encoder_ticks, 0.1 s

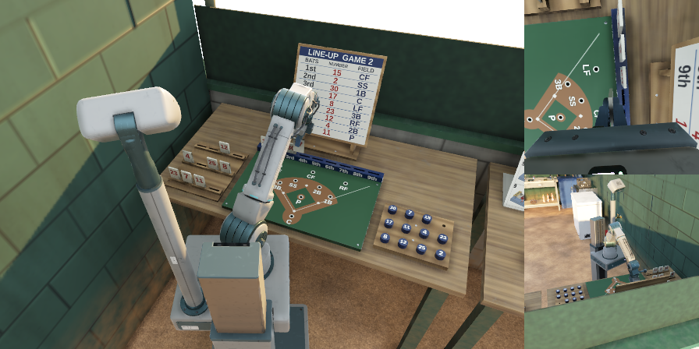R joints 31 42 17 86 -4 53 -85, 613 -174 939, 5 13 -99, 93 -37 0, 5. Torso joints 525. Base. Camera -600 -130 1990, 70 7 -71, 4 -100 -5
2406,2522,2236,3029,2008,2653,1076,5,525,0,0,2048

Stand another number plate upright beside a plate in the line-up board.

2409,2584,2228,2960,1998,2659,1061,0,525,0,0,2048
